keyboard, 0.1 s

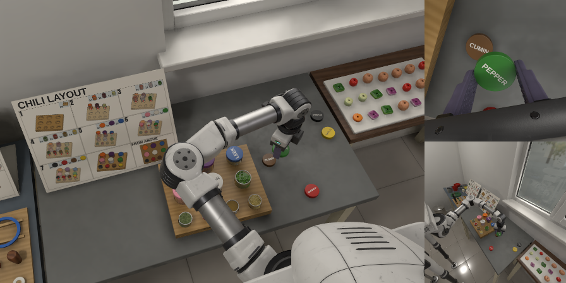R 242 1093 683, 0 100 1, 55 -1 84, 51. Base. Camera 1165, 2 84 54, 100 -3 0

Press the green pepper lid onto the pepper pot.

> a18 r6 s13 x10
